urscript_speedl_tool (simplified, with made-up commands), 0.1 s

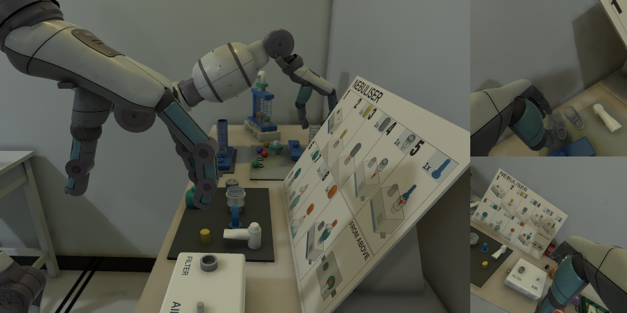R -107 159 319, 0 100 0, 100 0 -8, 119, tips 21 -14 152, 30 130 154, 6 130 155. L 234 275 935, 0 100 0, -100 0 5, 36, tips 21 -30 153, 30 -86 154, 6 -87 155. Base. Camera 1187, -1 38 93, 100 2 0

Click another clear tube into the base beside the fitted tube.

right: speedl(in_tool([0.000, 0.000, 0.000, 0.00, 0.00, 0.00]), a=5)
right: rq_move(0)
right: set_thumb([0.000, 0.000, 0.000])
right: set_index([0.000, 0.000, 0.000])
right: set_middle([0.000, 0.000, 0.000])
left: speedl(in_tool([-0.004, 0.004, 0.061, 0.00, 0.00, 0.00]), a=5)
left: rq_move(182)
left: set_thumb([0.000, 0.000, 0.000])
left: set_index([0.000, 0.000, 0.000])
left: set_middle([0.000, -0.010, 0.000])
set_base([0.000, 0.000, 0.00])
